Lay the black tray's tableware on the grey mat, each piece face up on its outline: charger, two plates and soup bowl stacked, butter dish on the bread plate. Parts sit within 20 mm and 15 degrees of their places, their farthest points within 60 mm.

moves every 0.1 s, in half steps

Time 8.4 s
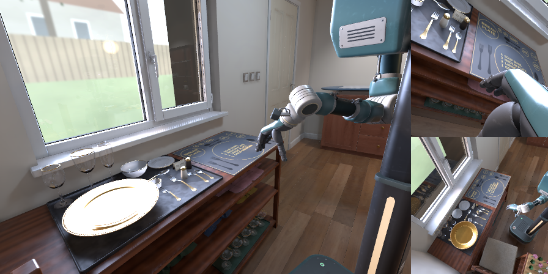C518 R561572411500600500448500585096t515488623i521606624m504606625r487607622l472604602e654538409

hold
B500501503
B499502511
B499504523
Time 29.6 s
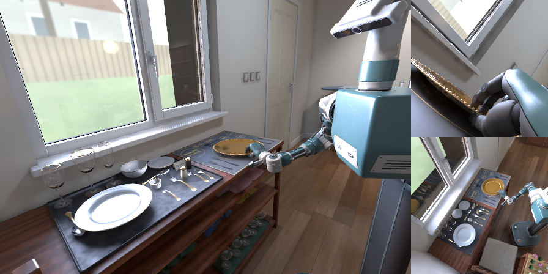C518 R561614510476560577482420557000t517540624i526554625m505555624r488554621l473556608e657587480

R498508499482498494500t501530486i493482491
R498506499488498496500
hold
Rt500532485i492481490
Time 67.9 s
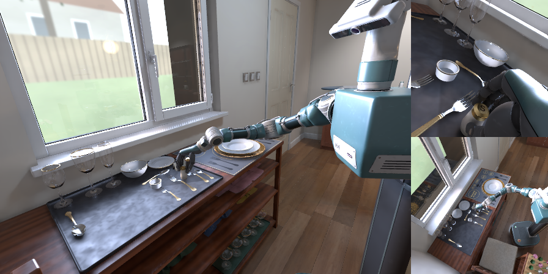C518 R471607459468593482407474527024t515526625i521565626m504566626r487565621l472570609e588573488

Rt500500499i500497499m500499499r500494500l500494500
Rt500505498i499494498m500499498l501493500
Rt500511496i499492497m500497498
Ri499494498m500498499
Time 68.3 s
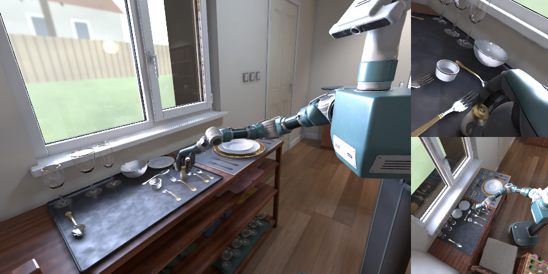C518 R471607459468593482407474527022t515527624i521563625m504565625r487559621l473562609e588573488

Rt501510498i500495499m500497500r500499500
R502492497t501509498
R502486497m500497499
R501472498
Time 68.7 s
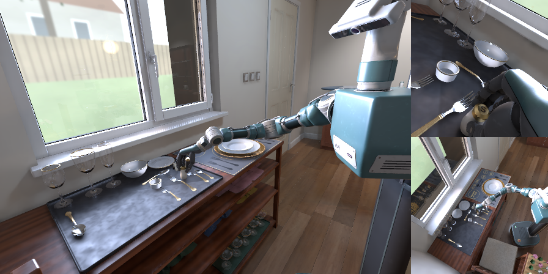C518 R471606458468593482407474527022t515527624i521563626m504565626r487558621l473560609e588573488

R501460498
R501444498e493474510
R502438497t501510498i499494498
R501446498t501512497i499493498m500496499
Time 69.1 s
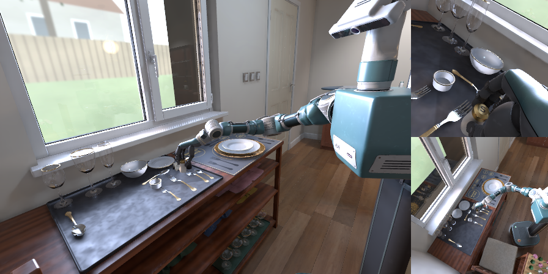C518 R471598459468593482407474527021t515527624i521563626m504565625r487558621l473560609e587569490

R502464497t501513497
R501480498i500493498
Rt501514497i500491498m501495499r500498500l500498500
Rt501514496m501494498
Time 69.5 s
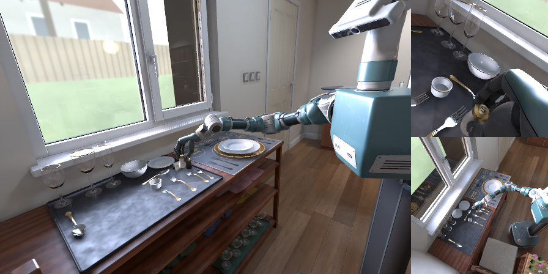C518 R471592458468593482407474527021t515528624i521563626m504565625r487558621l473560609e586567490

hold
hold
hold
B501499501
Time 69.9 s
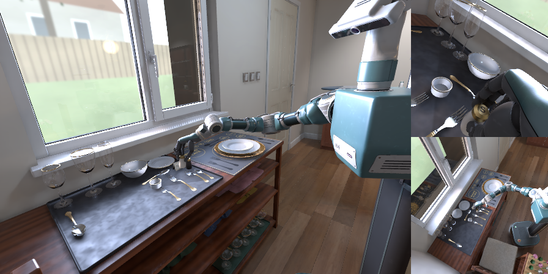C518 R471592458468593482407474527021t515528624i521562626m504564625r487556621l473558609e586567490

B506495507
B517488520
B530479535
B541472549
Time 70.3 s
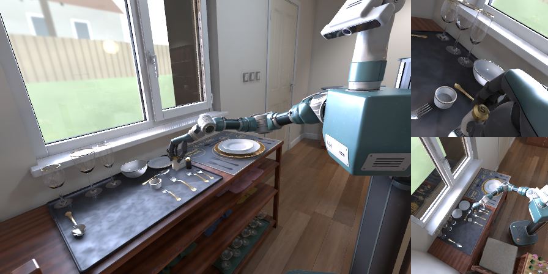C518 R460591455469593480406474521021t515528624i521562626m504564625r487556621l473558609e576567493

B549467558
R500500497 B553464562
B553464561
B548467557
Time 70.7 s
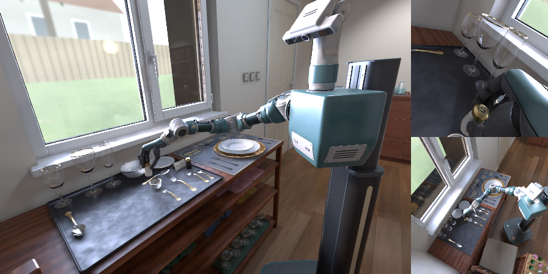C518 R434592444473593476404474507021t515528624i521562626m504564625r487556621l473558609e540567499

B540473549
B530480537
B518488522
hold
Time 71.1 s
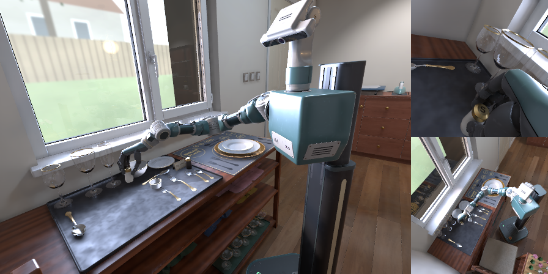C518 R416592432476593473404474496021t515528624i521562626m504564625r487556621l473558609e515567499

hold
hold
hold
hold
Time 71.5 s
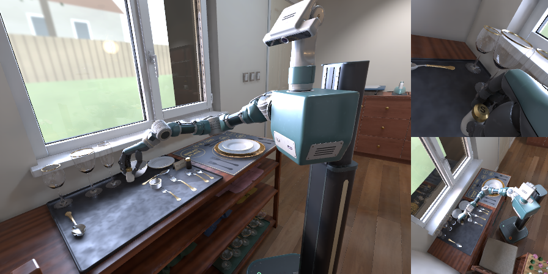C518 R417592432476593473404474496021t515528624i521562626m504564625r487556621l473558609e516567499

hold
hold
hold
hold
hold
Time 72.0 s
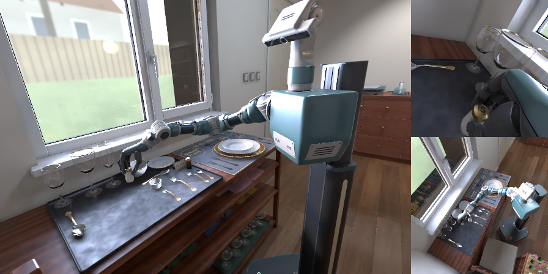C518 R417592432476593473404474496021t515528624i521562626m504564625r487556621l473558609e515567499

R509498511500506500500
R518498530500512500500
R533498558500524500500
R545498581500534500500
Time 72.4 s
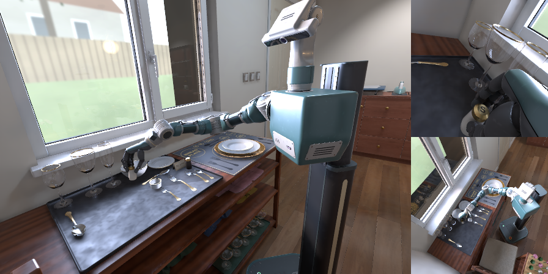C518 R418592436474593474403474501021t515528624i521562626m504564625r487556621l473558609e519567503

R557500602500544500500
R564500617500550500500
R566498624500552500500
R566498624501552498500e568458556
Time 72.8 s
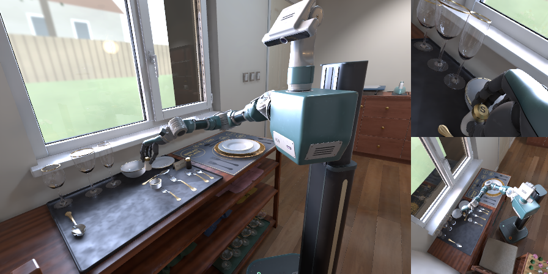C518 R431592461467593484410474535021t515528624i521562626m504564625r487556621l473558609e533564515

R565498623501552498500e563450550
R565500623501552498500e562448544
R565500623500552500500e558440539
R564500624500552500500
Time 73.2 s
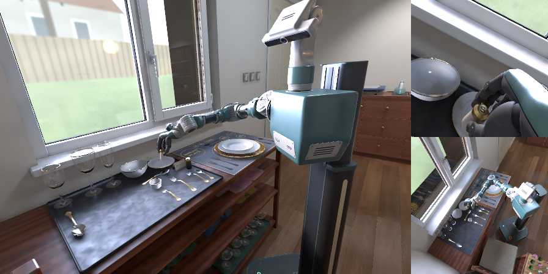C518 R444592486463593496428474564021t515528624i521562626m504564625r487556621l473558609e545553524

R564498624501554498500
R564498624501554498500
R565500623501552498500
R564500624501552498500
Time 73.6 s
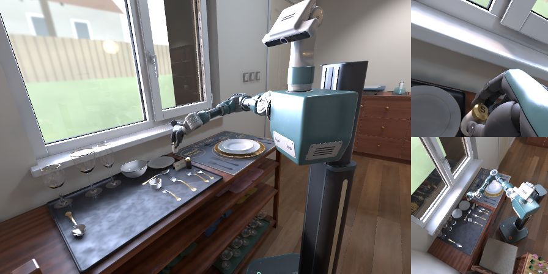C518 R456592512464593509456474586021t515528624i521562626m504564625r487556621l473558609e555540529

R562498623500552500500
R562498623500552500500
R564498624501552498500
R563500621501552498500t502515496
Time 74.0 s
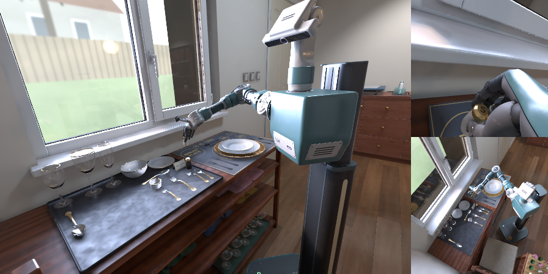C518 R467592534469593520485475596021t515528624i521562626m504564625r487556621l473558609e561529530

R558500618500552500500
R555506613500548500500
R540520595500538500500
R526534573501528498500
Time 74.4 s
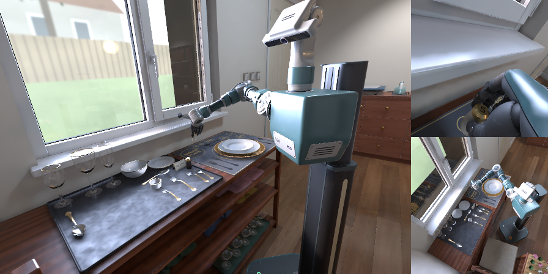C518 R479594561478593529520475595021t515528624i521562626m504564625r487556621l473558609e562526530

R510548544501516498500
R501552523
R498546506502502501500t502513497
R500534500t501510498i499493498m500496499
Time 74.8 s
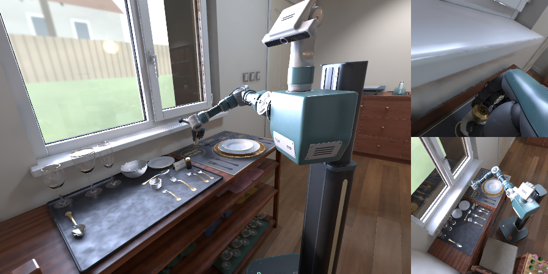C518 R480604567481593531527475593021t516528624i521562626m504564625r487556621l473558609e559533530

R501520498
R501510498
Ri500494498
hold
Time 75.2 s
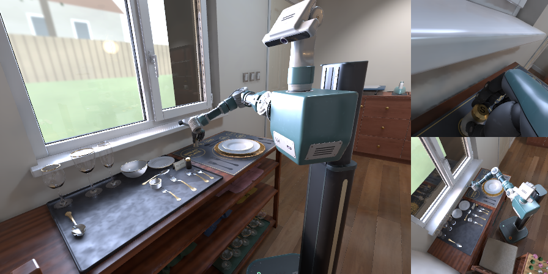C518 R480607567480593531527475593021t516527624i521562626m504564626r487556621l473558609e558535530

Rt501513497i500493498
Rt500511497
Rt500512497
Rt500506499i500496499m500498499
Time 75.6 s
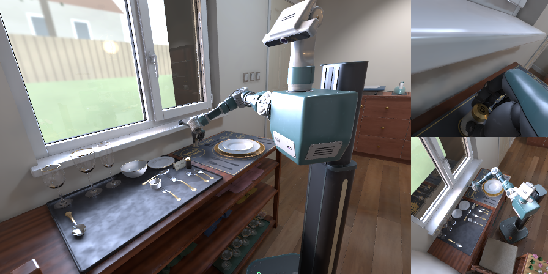C518 R480607567480593531527475593021t516528624i522562626m504564626r487556621l473558609e558535530

Rt500499500i500499500m500499500
Ri500501500m500501500r500501500l500501500
Rt500498500i500502500m500502500r500502500l500502500
Rt500498500i500502500m500503500r500503500l500503500
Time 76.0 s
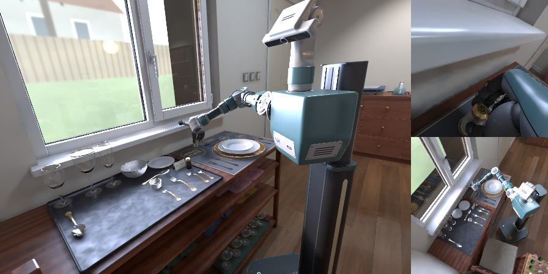C518 R480607567481593531527475593025t516526625i522565626m504566626r487558621l473560609e558535530

Rt500497500i500503500m500503500r500504500l500504500
R503498500t500493500i499510499m500507500r500513500l500510500
Rt499489500i499515499m500512500r500518500l501515501
Rt499491500i499512500r501514500l500515501
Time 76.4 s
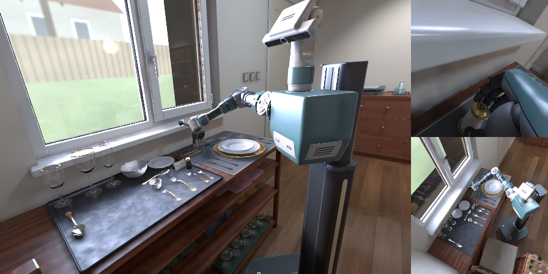C518 R480607567481593531527475593044t515517625i521576625m504575626r487573622l473572610e558535530

Ri500506500r500511500l500512500
Rr500505500
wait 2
Rl500501500
R501494498
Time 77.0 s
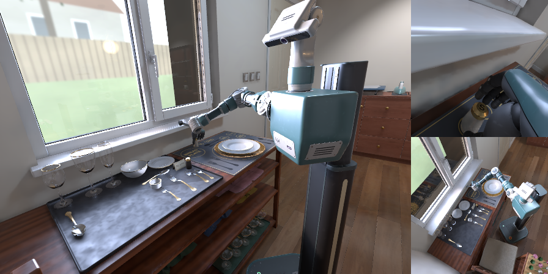C518 R480607567480593531527475593051t515514625i521579625m504579626r487580621l473581609e558535530

R501486498
R503470495
R507452493
R509440484500498500500
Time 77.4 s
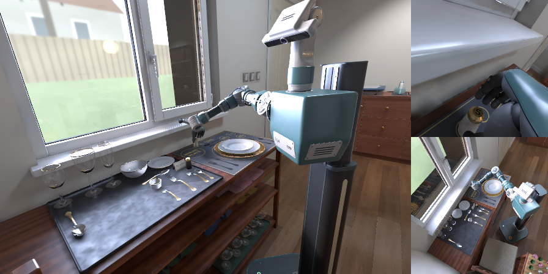C518 R480602567480593531527475593051t515514625i521579625m504579626r487580621l473582609e559532530

R509436467500494500500
R506444440500486500500
R503458414500478500500
R499476391500472500500
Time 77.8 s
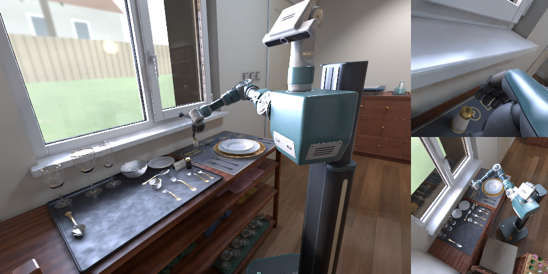C518 R481592556478593530519474595051t515514625i521579625m504579626r487580621l473582609e563523530

R495488376500466500500
R491496368500464500500
R491498365498464499500
R489500367498464499500
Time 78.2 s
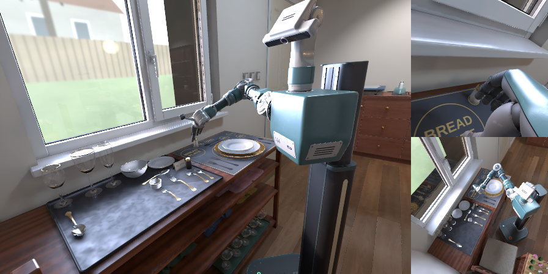C518 R479590531472593524496474596051t515514625i521579625m504579626r487580621l473582609e563524530

R489500367500462500500
R491500365500462500500
R491498365499462502500
R489498374499464502500
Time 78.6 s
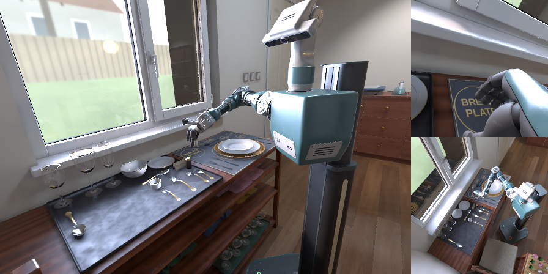C518 R477590507468593517475474593051t515514625i521579625m504579626r487580621l473582609e558535529

R490498387500468500500
R492498411500476500500
R497498436500484500500
R500500463500490500500
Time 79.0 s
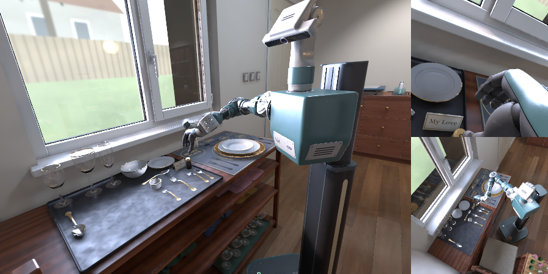C518 R475590485465593510456474586051t515514625i521579625m504579626r487580621l473582609e550549527

hold
hold
hold
hold
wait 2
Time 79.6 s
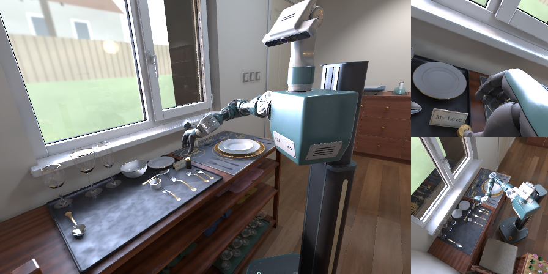C518 R475590484465593509454474585051t515514625i521579625m504579626r487580621l473582609e550550526

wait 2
R501514498
R501532498
R500554500
R502562501
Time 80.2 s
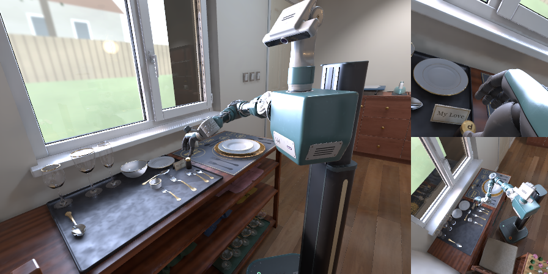C518 R474596484464593509454474585051t515514625i521579625m504579626r487580621l473582609e550552526

R502558501
R503546500e501506498
R502532497
R502518497
